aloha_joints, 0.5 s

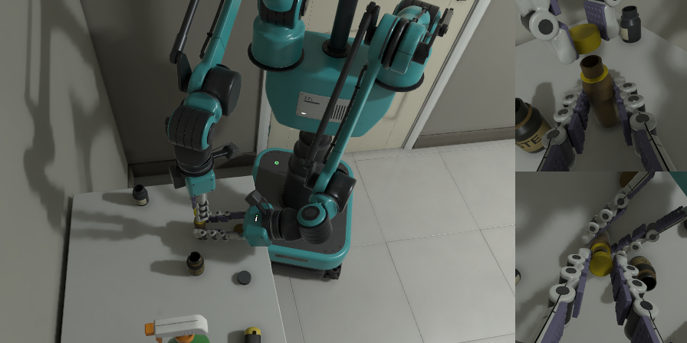R joints 8 38 118 0 90 -130, 633 -261 121, 0 0 -100, 84 54 0, 22. L joints -18 66 140 68 73 96, 633 -254 48, 0 -93 -37, -100 0 0, 26. Torso joints 254. Camera 1112 -101 934, -59 -5 -80, -17 98 6
[-0.313, 1.149, 2.451, 1.180, 1.280, 1.683, 0.22, 0.137, 0.656, 2.054, 0.001, 1.569, -2.276, 0.19, 0.254]

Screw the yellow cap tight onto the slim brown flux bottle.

[-0.314, 1.151, 2.449, 1.173, 1.281, 1.686, 0.00, 0.138, 0.673, 2.083, 0.001, 1.569, -2.275, 0.11, 0.254]
